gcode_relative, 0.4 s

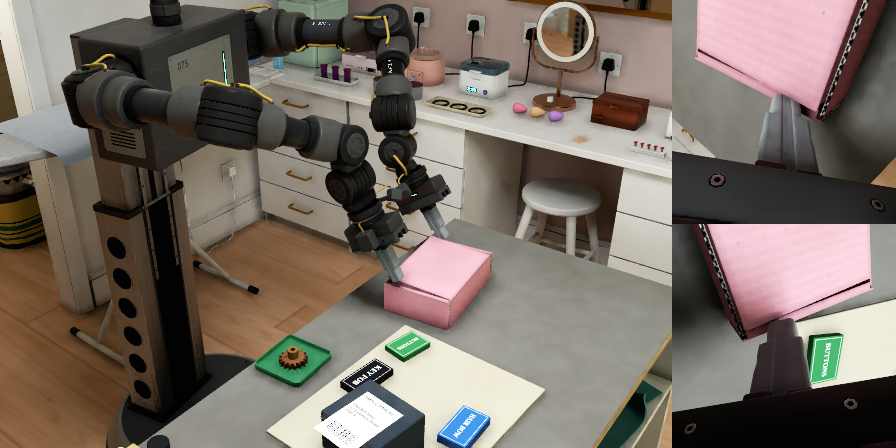R 655 -119 93, 45 4 -89, 89 -5 45, 0. L 665 97 79, 54 -5 -84, -84 4 -54, 0. Base. Camera 1177 -1274 881, -44 77 -47, 88 48 -2

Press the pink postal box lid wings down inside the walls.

T1 G91 G1 X0.9 Y0.6 Z-0.8
T2 G91 G1 X0.0 Y0.0 Z0.0 A0.0 B0.0 C0.0 S0.2
